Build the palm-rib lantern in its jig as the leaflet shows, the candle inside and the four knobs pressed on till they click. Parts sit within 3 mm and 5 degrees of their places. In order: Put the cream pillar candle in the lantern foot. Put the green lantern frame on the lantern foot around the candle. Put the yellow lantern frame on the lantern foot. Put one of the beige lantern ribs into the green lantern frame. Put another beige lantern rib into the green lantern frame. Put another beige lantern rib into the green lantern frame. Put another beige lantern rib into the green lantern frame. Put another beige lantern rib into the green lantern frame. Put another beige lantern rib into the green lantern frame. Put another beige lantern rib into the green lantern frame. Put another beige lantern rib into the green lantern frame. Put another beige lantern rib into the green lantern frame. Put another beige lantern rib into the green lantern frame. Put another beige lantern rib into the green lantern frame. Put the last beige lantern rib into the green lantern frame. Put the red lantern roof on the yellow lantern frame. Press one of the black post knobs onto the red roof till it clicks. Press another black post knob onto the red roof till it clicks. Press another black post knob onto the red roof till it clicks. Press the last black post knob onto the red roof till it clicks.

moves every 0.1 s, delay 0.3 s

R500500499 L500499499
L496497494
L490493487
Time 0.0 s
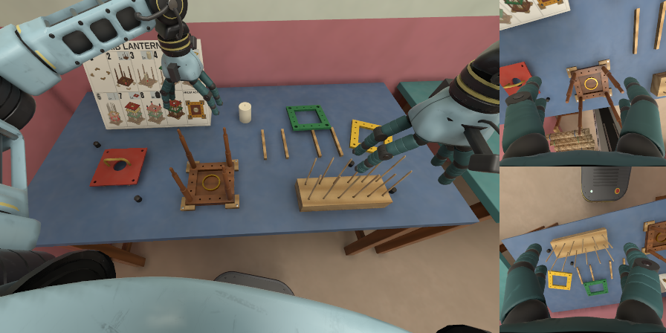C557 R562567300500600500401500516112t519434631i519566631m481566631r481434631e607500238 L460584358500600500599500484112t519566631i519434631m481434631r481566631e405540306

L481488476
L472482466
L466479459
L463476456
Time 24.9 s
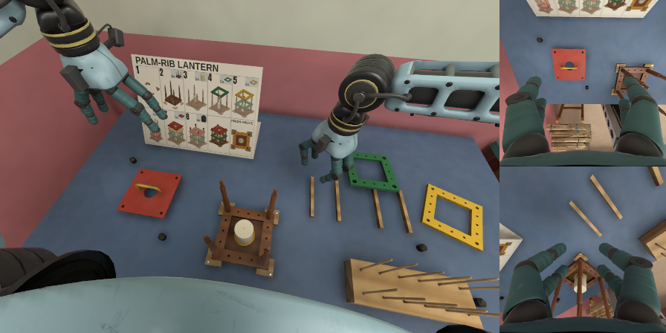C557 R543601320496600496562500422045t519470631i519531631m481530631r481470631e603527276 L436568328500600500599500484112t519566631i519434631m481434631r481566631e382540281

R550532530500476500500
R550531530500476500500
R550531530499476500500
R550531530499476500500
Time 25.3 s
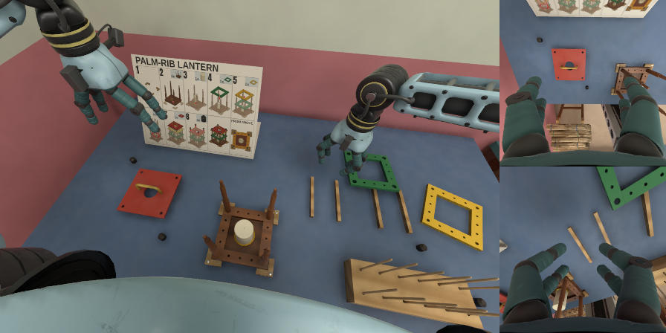C557 R559611331496600493581499441045t519470631i519531631m481530631r481470631e606535276 L436568328500600500599500484112t519566631i519434631m481434631r481566631e382540281

R548531530500477500500
R541527525500480500500
R533521519501484499500
R520513511501490499500
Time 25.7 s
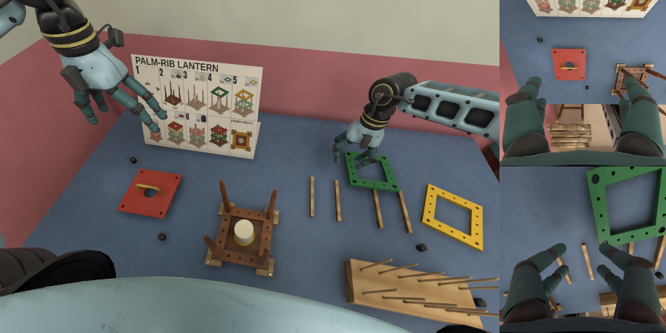C557 R574621341497600491594500465045t519470631i519531631m481530631r481470631e604542279 L436568328500600500599500484112t519566631i519434631m481434631r481566631e382540281

R511506505
hold
hold
hold
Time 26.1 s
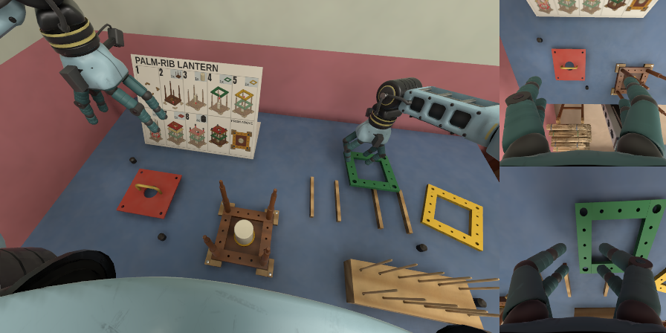C557 R586628348498599490599500484045t519470631i519531631m481530631r481470631e600548282 L436568327500600500599500484112t519566631i519434631m481434631r481566631e382540281

hold
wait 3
R499513500
R498526501500499501500
R498534500
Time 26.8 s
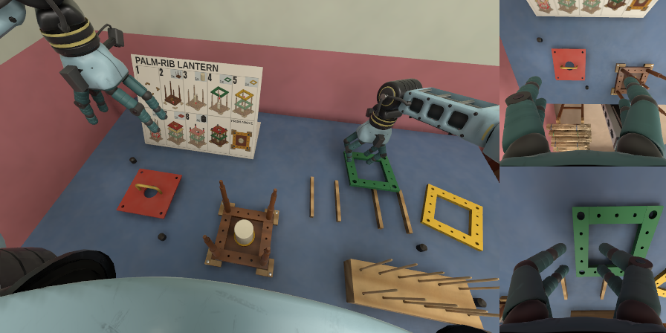C557 R587629349499600491599499485045t519470631i519531631m481530631r481470631e600549283 L436568328500600500599500484112t519566631i519434631m481434631r481566631e382540281

R499532498e489517507
R500524497e492512505
R500516497e494507503
R500508498
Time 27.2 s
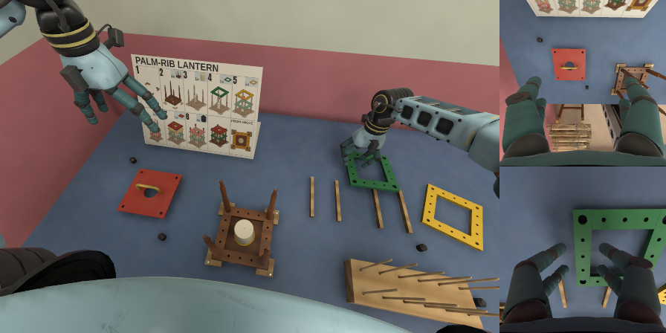C557 R586637350498599490599500486045t519470631i519531631m481530631r481470631e598553284 L436568328500600500599500484112t519566631i519434631m481434631r481566631e382540281

hold
hold
Rt499505501i500494500m500495501r500506501
Rt499511501i500488500m500489501r500512501
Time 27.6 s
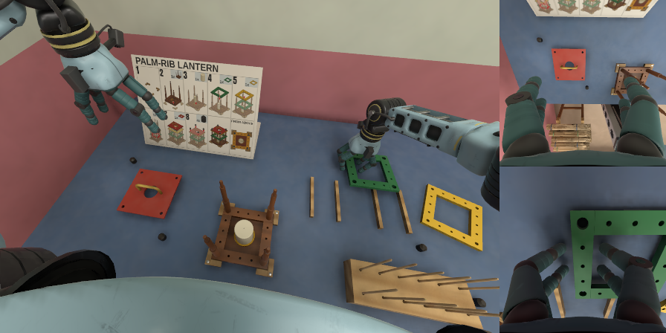C557 R586643349498600490599500486045t519470631i519531631m481530631r481470631e596556285 L436568328500600500599500484112t519566631i519434631m481434631r481566631e382540281

Rt500512500i500488500m500488500r500512500
Rt500506500i500494500m500494500r500505500
Rt500507498i500489497m500489497r500511497
Rt500514494i500477490m500478491r500523490
Rt500522490i500466482m500467483r500534482
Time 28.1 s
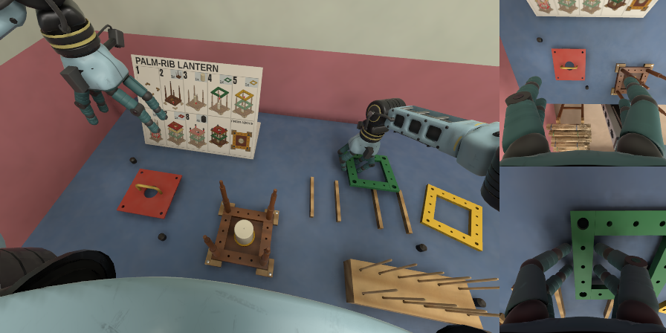C557 R586643349499600490599500486028t518478632i519522631m481522631r481478632e596556285 L436568328500600500599500484112t519566631i519434631m481434631r481566631e382540281

Rt500522490i500466482m500467482r500534481
Rr500533482
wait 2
R497490497
R493480494
R484467489501500500500
R475459484
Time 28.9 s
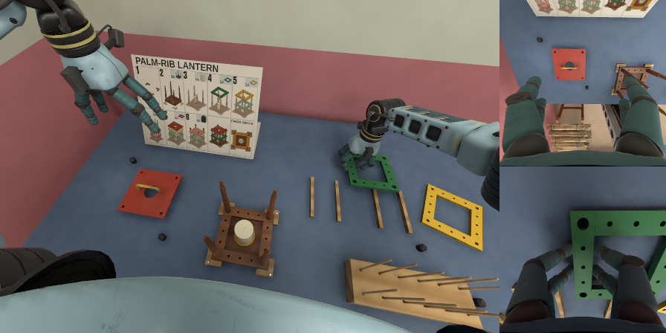C557 R586643349499600490599500486021t518482630i519519631m481519631r481482631e596556285 L436568328500600500599500484112t519566631i519434631m481434631r481566631e382540281

R465456478
R457457473500501500500
R452460470500501500500
R450461469500500500500
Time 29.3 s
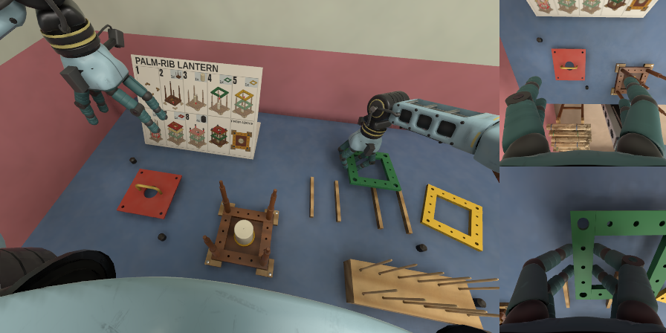C557 R582635347499600492599500486021t518482630i519519631m481519631r481482631e600550282 L436568327500600500599500484112t519566631i519434631m481434631r481566631e381540281

R449461469500500500500
R449461469501500500500e496475499
R449461469
R449462469
